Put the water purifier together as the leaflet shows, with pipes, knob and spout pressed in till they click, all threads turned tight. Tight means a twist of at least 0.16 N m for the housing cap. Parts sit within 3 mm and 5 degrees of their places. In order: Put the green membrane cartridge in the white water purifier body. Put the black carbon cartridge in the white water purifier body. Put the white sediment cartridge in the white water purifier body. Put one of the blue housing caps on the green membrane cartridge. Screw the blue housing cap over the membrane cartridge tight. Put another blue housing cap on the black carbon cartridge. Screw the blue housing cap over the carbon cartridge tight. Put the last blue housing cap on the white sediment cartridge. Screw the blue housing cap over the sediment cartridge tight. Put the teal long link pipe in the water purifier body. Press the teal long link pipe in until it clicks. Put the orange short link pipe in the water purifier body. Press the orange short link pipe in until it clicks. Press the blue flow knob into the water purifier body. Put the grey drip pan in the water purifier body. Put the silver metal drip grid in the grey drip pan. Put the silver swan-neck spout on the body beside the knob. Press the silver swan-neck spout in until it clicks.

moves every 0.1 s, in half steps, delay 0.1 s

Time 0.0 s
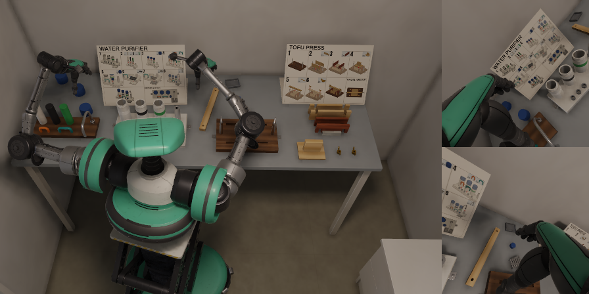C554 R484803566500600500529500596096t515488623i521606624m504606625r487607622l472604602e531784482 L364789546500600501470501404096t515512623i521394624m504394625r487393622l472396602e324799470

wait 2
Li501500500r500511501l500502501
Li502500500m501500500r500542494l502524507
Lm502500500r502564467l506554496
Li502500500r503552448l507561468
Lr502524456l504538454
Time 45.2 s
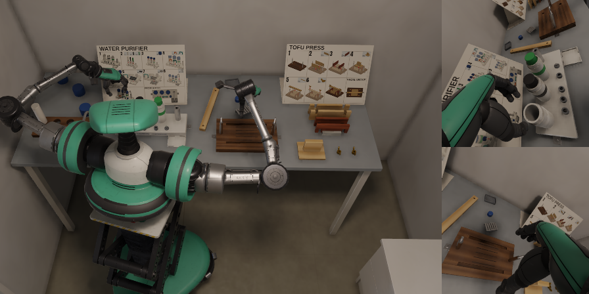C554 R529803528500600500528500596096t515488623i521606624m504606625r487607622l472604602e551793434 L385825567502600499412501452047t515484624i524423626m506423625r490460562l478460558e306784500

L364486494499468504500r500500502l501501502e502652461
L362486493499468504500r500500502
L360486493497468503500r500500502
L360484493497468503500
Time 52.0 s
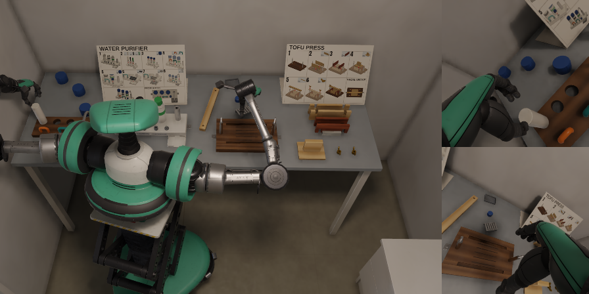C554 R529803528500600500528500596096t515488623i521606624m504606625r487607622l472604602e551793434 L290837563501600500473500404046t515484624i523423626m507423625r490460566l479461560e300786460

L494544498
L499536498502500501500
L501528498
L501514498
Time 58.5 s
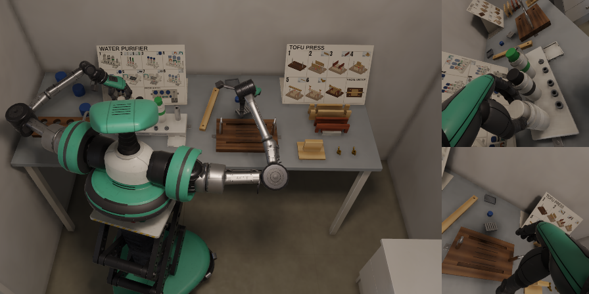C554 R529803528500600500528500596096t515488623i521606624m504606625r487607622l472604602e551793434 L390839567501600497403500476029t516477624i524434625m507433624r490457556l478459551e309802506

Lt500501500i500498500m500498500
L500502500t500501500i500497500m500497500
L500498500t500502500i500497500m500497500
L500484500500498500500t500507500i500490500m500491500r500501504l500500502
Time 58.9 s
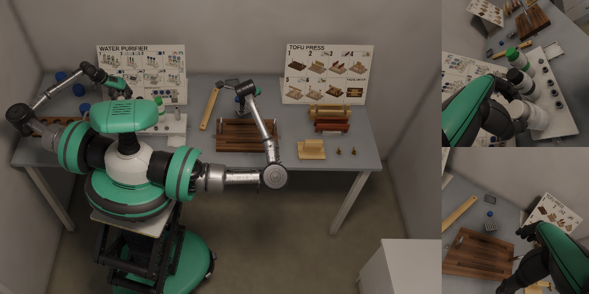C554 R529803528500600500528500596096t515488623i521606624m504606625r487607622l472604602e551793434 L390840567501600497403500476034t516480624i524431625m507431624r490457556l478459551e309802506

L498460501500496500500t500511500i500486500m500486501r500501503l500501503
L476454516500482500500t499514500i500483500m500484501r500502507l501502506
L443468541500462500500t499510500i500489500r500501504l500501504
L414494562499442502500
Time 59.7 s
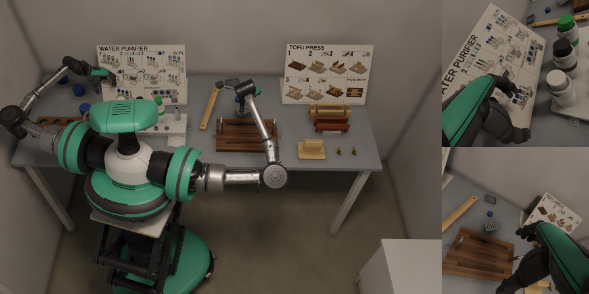C554 R529803528500600500528500596096t515488623i521606624m504606625r487607622l472604602e551793434 L368836584501600498429500429068t515495624i524412626m507412625r490459564l478460558e305797500

L397538575501440502500
L397538575501440502500
L398538573501438502500l501501501
L400538574501434502500
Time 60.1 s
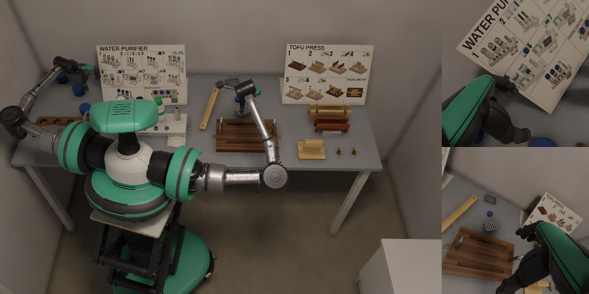C554 R529803528500600500528500596096t515488623i521606624m504606625r487607622l472604602e551793434 L347843599501600498464499407068t515495624i524412626m507412625r490459565l478460559e305798500

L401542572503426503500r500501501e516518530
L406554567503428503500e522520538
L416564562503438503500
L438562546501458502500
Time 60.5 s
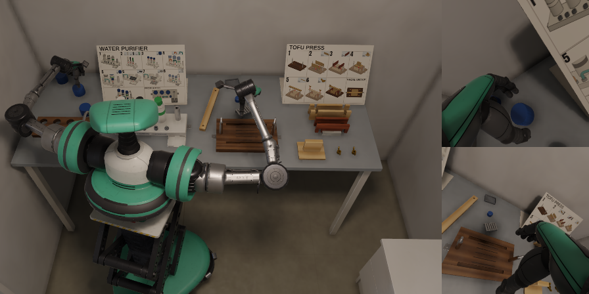C554 R529803528500600500528500596096t515488623i521606624m504606625r487607622l472604602e551793434 L328852613501600500511500401068t515495624i524412626m507412625r490460566l479461560e308802505

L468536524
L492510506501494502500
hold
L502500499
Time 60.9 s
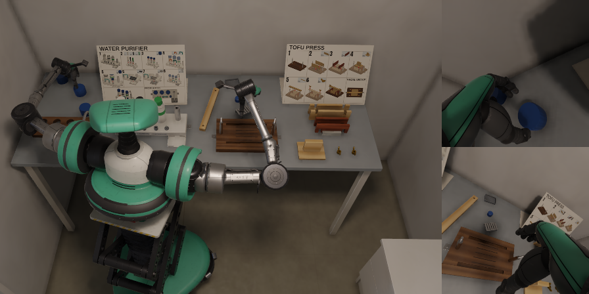C554 R529803528500600500528500596096t515488623i521606624m504606625r487607622l472604602e551793434 L322858617501600500524500403068t515495624i524412626m507412625r490460566l479461560e311805510

hold
hold
L548510487499500502500
L587522474
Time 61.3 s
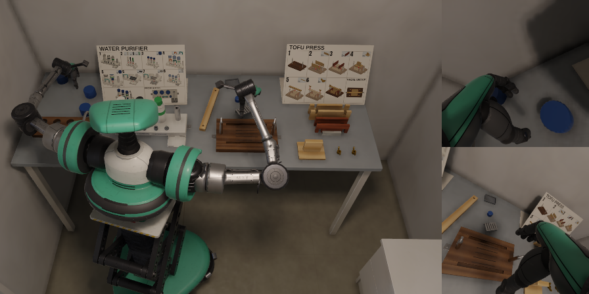C554 R529803528500600500528500596096t515488623i521606624m504606625r487607622l472604602e551793434 L322858617500600500524500403068t515495624i524412626m507412625r490460566l479461560e312805510

L577534475
L531540489
L504544499
L500544500
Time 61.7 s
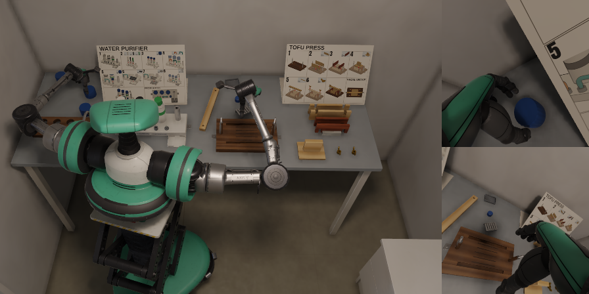C554 R530803528500600500528500596096t515488623i521606624m504606625r487607622l472604602e551793434 L334865613499600500524501403068t515495624i524412626m507412625r490460566l479461560e312807510

L498526499
L498510499
L500498500
hold
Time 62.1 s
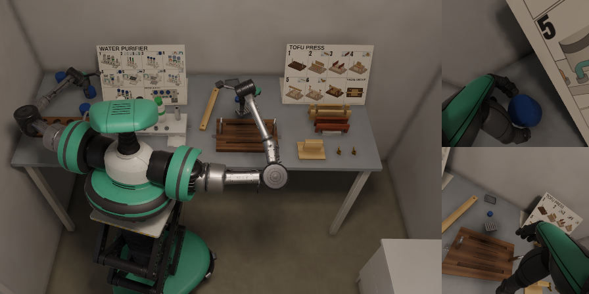C554 R529803528500600500528500596096t515488623i521606624m504606625r487607622l472604602e551793434 L334870614500600500524500403068t515495624i524412626m507412625r490460566l479461560e312808510

hold
L500480500
L500462500
L507452498
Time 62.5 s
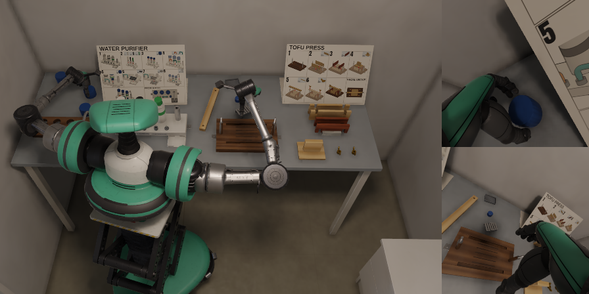C554 R529803528500600500528500596096t515488623i521606624m504606625r487607622l472604602e551793434 L334867614500600500524500403068t515495624i524412626m507412625r490460566l479461560e312808510

L511464497
L511494499
L504524499
L501544498
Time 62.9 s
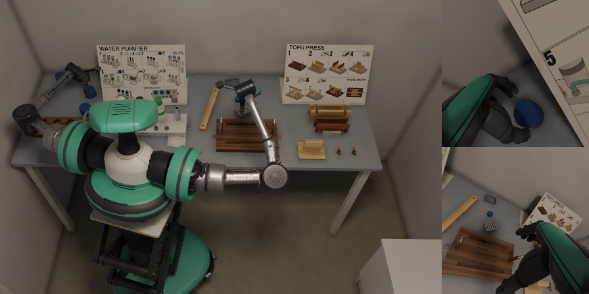C554 R529803528500600500528500596096t515488623i521606624m504606625r487607622l472604602e551793434 L336863613500600500524500403068t515495624i524412626m507412625r490460566l479461560e312807510

L498540499
L500526500
L500510500
hold
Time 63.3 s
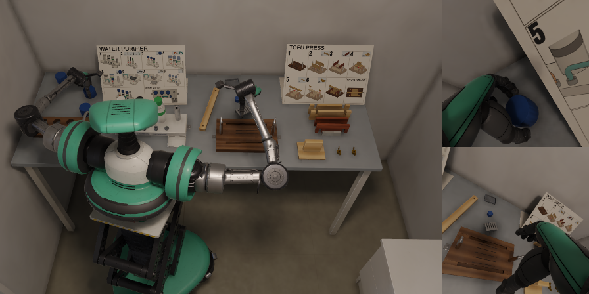C554 R529803528500600500528500596096t515488623i521606624m504606625r487607622l472604602e551793434 L336870613500600500524500403068t515495624i524412626m507412625r490460566l479461560e312809510

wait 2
Lt500495500i500504500m500505500
hold
Lt500495500i500504500m500505500
Lt500495500i500504500m500505500
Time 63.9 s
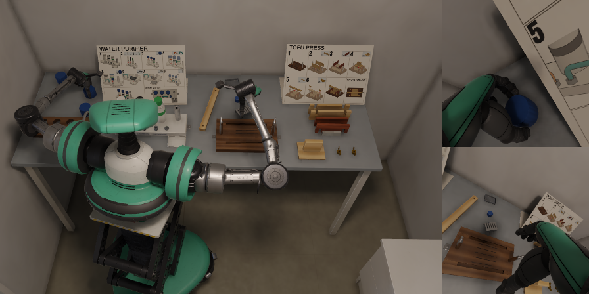C554 R529803528500600500528500596096t515488623i521606624m504606625r487607622l472604602e551793434 L336870613500600500524500403062t515492624i524415626m507416625r490460566l479461560e312809510

Lt500495500i500504500m500505500
Li500505500m500505500
Lt500501500i500505500m500501500
Li500505500
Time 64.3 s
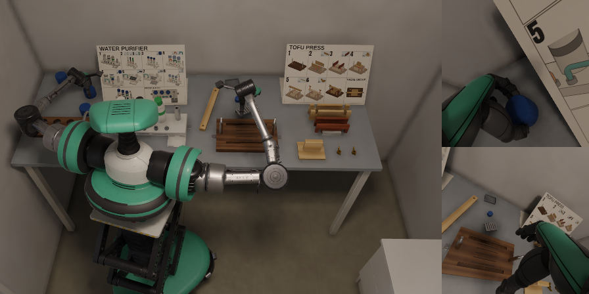C554 R529803528500600500528500596096t515488623i521606624m504606625r487607622l472604602e551793434 L336870613500600500524500403054t515489624i524420626m507420626r490460566l479461560e312809510

Lt500494500i500501500m500503499r500500499l500500499
Lt501486499i499503499m500506498r500500497l500500498
Lt501481498i499505499m499508498l501500497
Li499507499r500500497
L500488500t501483498i499508499m500509498r500500497l501500497
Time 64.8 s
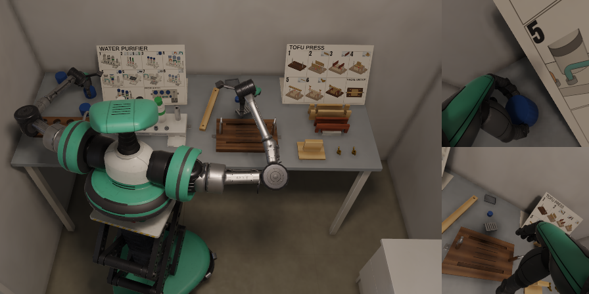C554 R529803528500600500528500596096t515488623i521606624m504606625r487607622l472604602e551793434 L336870613500600500524500403052t515487624i524421625m506421625r490460564l479461558e312809510

L500466500500502500500r500500497
L505432497500506500500r500500497l500500497
L515396492500510500500
L531378482500514500500r500500497l500500498
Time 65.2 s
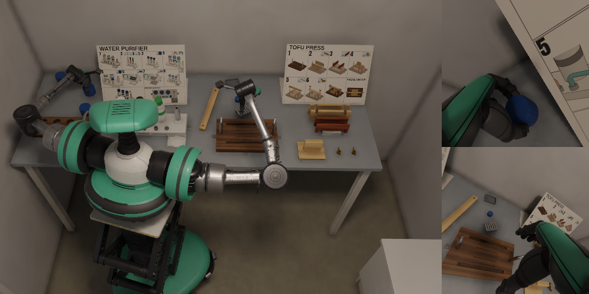C554 R529803528500600500528500596096t515488623i521606624m504606625r487607622l472604602e551793434 L336864613500600500523500403051t515487624i524421625m506421625r491460561l479461555e312807510

L550376473500516500500
L571392461500518500500r499499498l500499498e495476496
L588410452498518499500e496476499
L601430445498516499500e501484504
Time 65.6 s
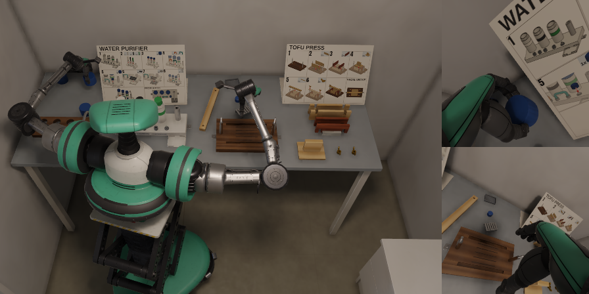C554 R529803528500600500528500596096t515488623i521606624m504606625r487607622l472604602e551793434 L345841608499600501513501401051t515487624i524421625m506421625r491460558l479461553e310802508

L611448440498514499500t500483498r500499499l500499499e510498516
L620460443498514499500
L623466448498514499500
L628468458500514500500r500498499l500499499
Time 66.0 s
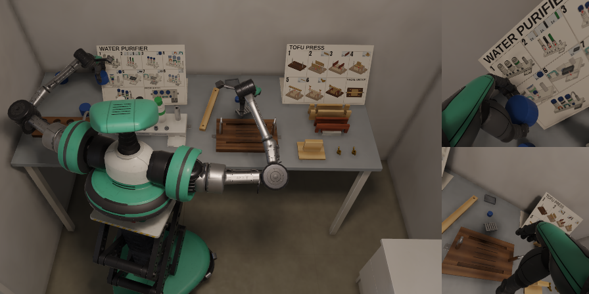C554 R529802528500600500528500596096t515488623i521606624m504606625r487607622l472604602e551793434 L366829597500600501502501400051t515487624i524421625m506421625r490459557l479460551e311801510

L630468467500514500500
L632468480498516499500e570506572
L633466490498516499500e585500576
L634466501498514499500e595496573
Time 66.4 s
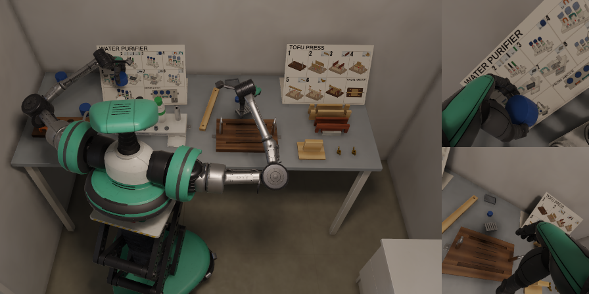C554 R529803528500600500528500596096t515488623i521606624m504606625r487607622l472604602e551793434 L392823590500600500492500400051t514487624i524421625m506421625r490457556l478459551e322803523

L632470511500514500500e605494568
L631470522501514498500e608486558
L631474523501516498500
L628486525501516498500
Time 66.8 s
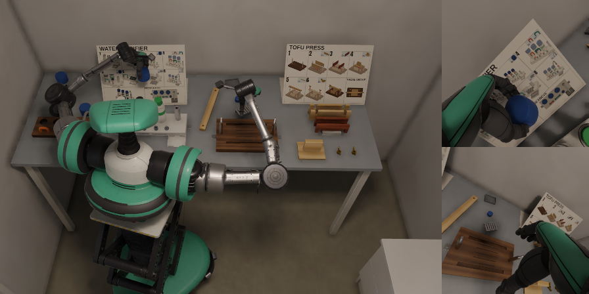C554 R529803528500600500528500596096t515488623i521606624m504606625r487607622l472604602e551793434 L419816592500600499482499402051t514487624i524421625m506421625r490457556l478459551e343801536

L626504524501516498500
L597516519501512498500
L549510511502506499500
hold
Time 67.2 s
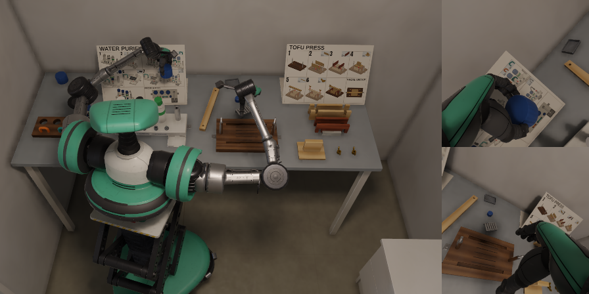C554 R530803528500600500528500596096t515488623i521606624m504606625r487607622l472604602e551793434 L443816596500600499472499404051t514487624i524421625m506421625r490457556l478459551e364800542

L498500501
hold
L500500500 B499500500
B491501501
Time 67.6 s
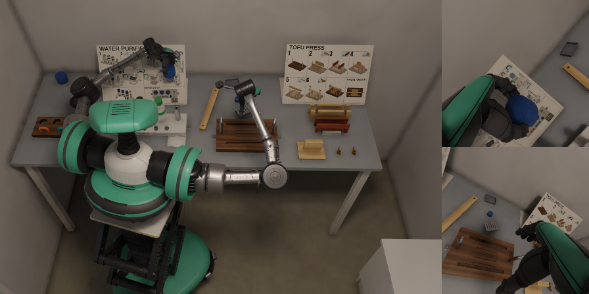C554 R529803528500600500528500596096t515488623i521606624m504606625r487607622l472604602e551793434 L445816596500600500472500404051t514487624i524421625m506421625r490457556l478459551e365800542

B476501502
B460502502
B448503503
B444503503
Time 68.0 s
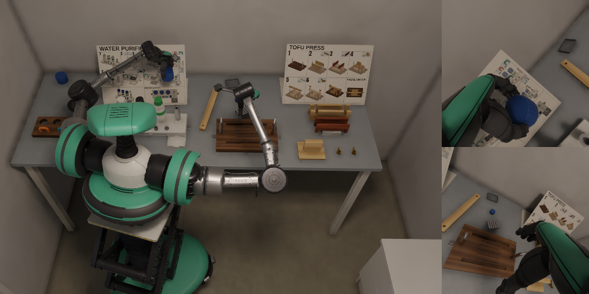C554 R527804522500600499527501596096t515488623i521606624m504606625r487607622l472604602e548793427 L442818590500600499472499404051t514487624i524421625m506421625r490457556l478459551e361800534

B446503504
B457502503
B472502502
hold
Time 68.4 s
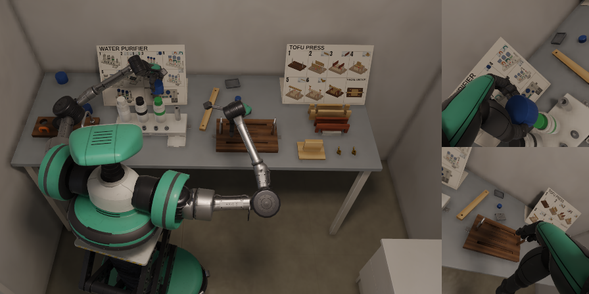C554 R518802501500600501526499596096t515488623i521606624m504606625r487607622l472604602e541793408 L432816568500600501473501404051t514487624i524421625m506421625r490457556l478459551e353800514

hold
hold
hold
hold
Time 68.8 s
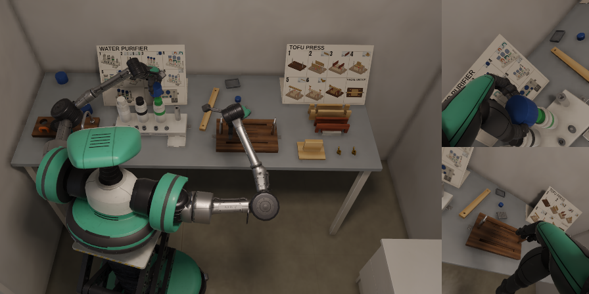C554 R518803500500600500526500596096t515488623i521606624m504606625r487607622l472604602e540793406 L432817567500600500473500404051t514487624i524421625m506421625r490457556l478459551e352800511

hold
hold
hold
hold
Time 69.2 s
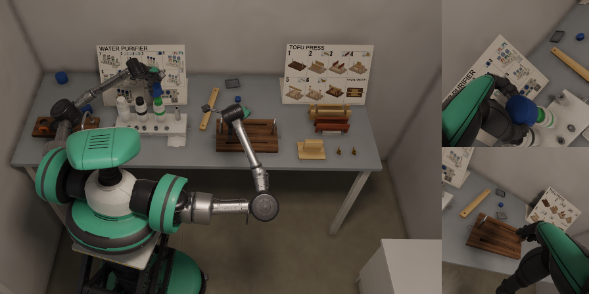C554 R517802499500600500526500596096t515488623i521606624m504606625r487607622l472604602e540793405 L432816566500600500473500404051t514487624i524421625m506421625r490457556l478459551e352800511

hold
L501524496
L503546497500502500500
L502542499
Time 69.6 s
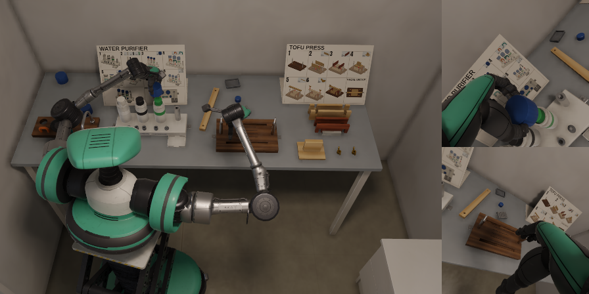C554 R517803499500600500526500596096t515488623i521606624m504606625r487607622l472604602e540793406 L432818566500600500473500404051t514487624i524421625m506421625r490457556l478459551e352800511

L502516501
hold
hold
hold
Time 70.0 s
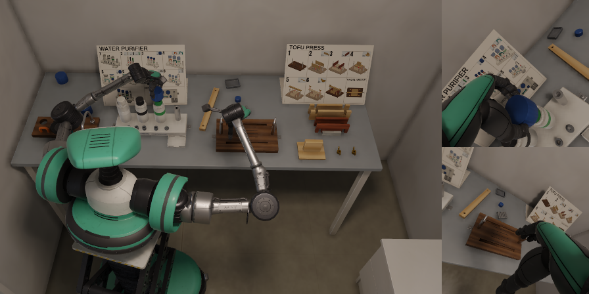C554 R517803499500600500526500596096t515488623i521606624m504606625r487607622l472604602e540793406 L432823566500600500472500404051t514487624i524421625m506421625r490457556l478459551e351803511

Lt502483498m500509499
L499500502
L501508504499500502500
L500518506499500504500
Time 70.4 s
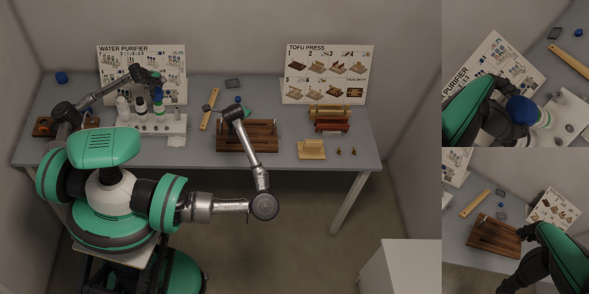C554 R517803499500600500526500596096t515488623i521606624m504606625r487607622l472604602e540793406 L432823566500600500472500404051t515487624i524421625m506421626r490457556l478459551e351803511

L501526504
L501532502
L500544500
L500552500502506501500
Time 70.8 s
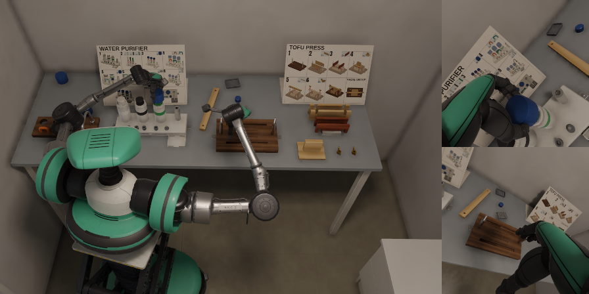C554 R517803499500600500526500596096t515488623i521606624m504606625r487607622l472604602e540793406 L432828567498600499472499404051t515487624i524421625m506421626r490457556l478459551e352805510

L498540499500538500500
L501516498500574500500e463512491
L501502498501596498500e466504494
L501502498501596498500
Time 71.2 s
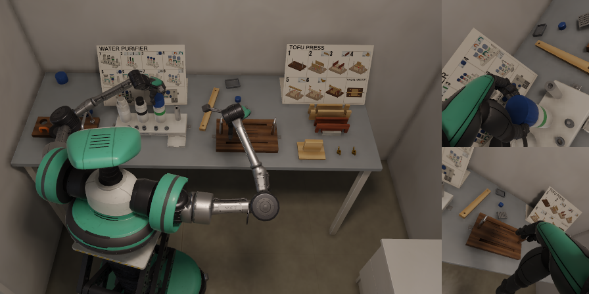C554 R517803499500600500526500596096t515488623i521606624m504606625r487607622l472604602e540793406 L432835567498600500450499413051t516488624i523422625m506422625r490457556l478459551e348809509

L500502500499564498500t500482497m500508498
L500502500499528498500
Lt499483497
hold
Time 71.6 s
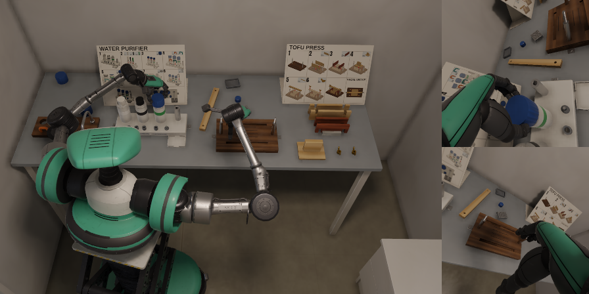C554 R517803499500600500526500596096t515488623i521606624m504606625r487607622l472604602e540793406 L432835567499600501417500444051t516488624i523422625m506422625r490457556l478459551e346810509

hold
L500504500t499491500i500503500m500504500
L500504500499500502500t501500500i500499500m500500501
Lt500501500m500499500
Lt500501500i500498500m500498500
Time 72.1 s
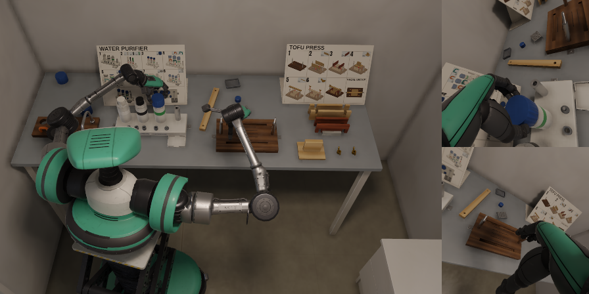C554 R517803499500600500526500596096t515488623i521606624m504606625r487607622l472604602e540793406 L432835567499600501417500444053t515489624i524421625m506421626r490457556l478459551e346810509

L500502500t500502500i500498500m500498499
L498494499504496499500t500502500i500497500m500497500
L485476500526478497500t500507500i500493500m500492500r500500503l500501503
L473462498550458494500t500505500r500501504
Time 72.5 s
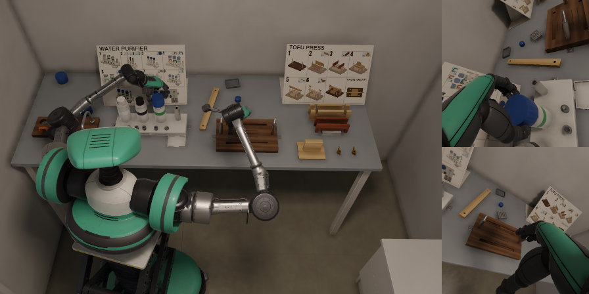C554 R517803499500600500526500596096t515488623i521606624m504606625r487607622l472604602e540793406 L432836567499600502418500443057t516491624i524418625m506419625r490457556l478459551e346810509

L471474479557452492500t500503500r500502507l501502506
L478500462549460492500i500498500l501501503
L489524467528476496500r500500504
L499532483511490499500r500500502l500500502
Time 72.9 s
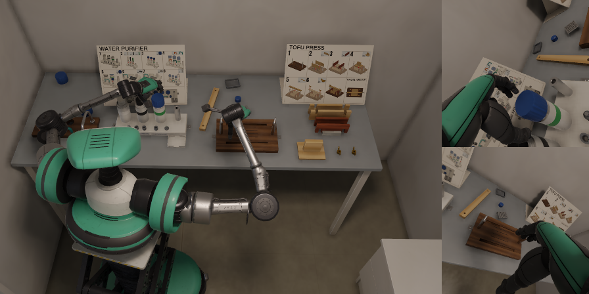C554 R517802499500600500526500596096t515488623i521606624m504606625r487607622l472604602e540793406 L428831565499594534437525427068t516495624i524412625m506412626r490459562l479461556e334812505

L517524480r500500502
L524520461
L508518448r500500502l500500502
L476516449497500503500i502503501
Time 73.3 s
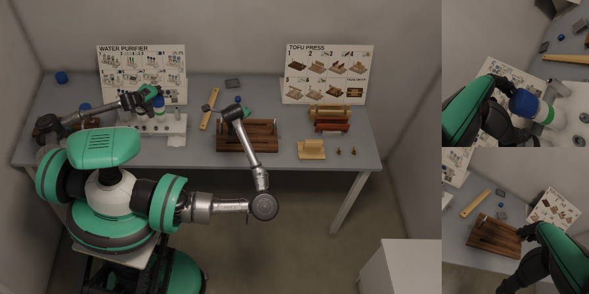C554 R517802499500600500526500596096t515488623i521606624m504606625r487607622l472604602e540793406 L429834560499592540441531426070t516495624i522409625m506412626r490459565l478461558e334815504

L446514471t499499500i503506501e445492475
L431512500i502509501m501503500e442484472
L441512536i500511501m501504499
L465514560i499512501
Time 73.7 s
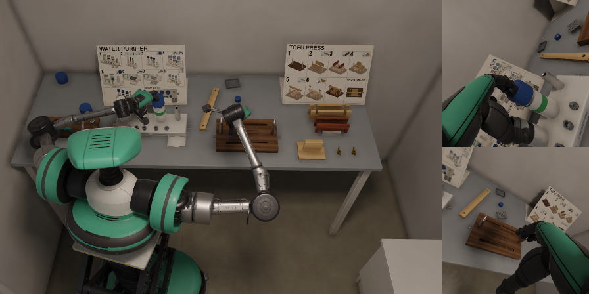C554 R518803499500600500526500596096t515488623i521606624m504606625r487607622l472604602e540793405 L422835553499591541440532426072t515495624i526405625m506410626r490459566l478461559e325814500

L504514570i498512501m500501500
L534516561i498512501m500499501
L556518530r500501500
L559520497i498507500
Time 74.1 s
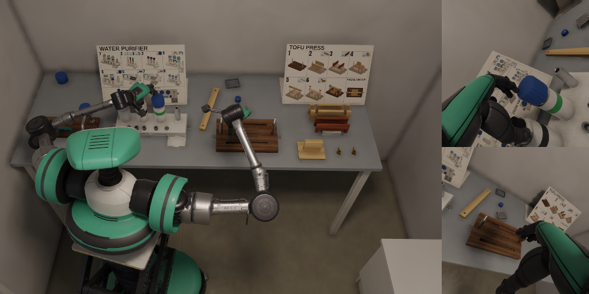C554 R517802499500600500526499596096t515488623i521606624m504606625r487607622l472604602e540793405 L422834564500591540440532427067t515494624i525413625m507412625r490459566l478461559e327813501

L547522464i499503500
L524522442i501502500
L490520438i502502500e478500491
L459518450i502504501
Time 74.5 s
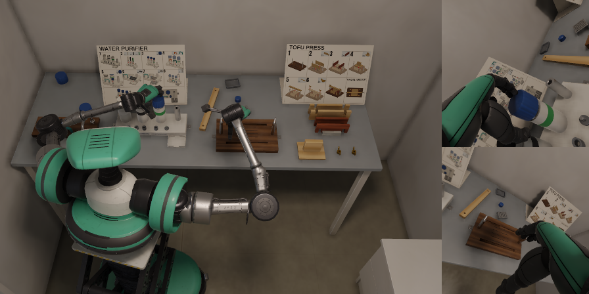C554 R517803499500600500526500597096t515488623i521606624m504606625r487607622l472604602e540793406 L430834559499591541441532426067t515494624i521413625m507412626r490460566l478461559e334815504

L439514481i502507501
L433514515i502510501
L449514549i501511501
L477516568i500510500
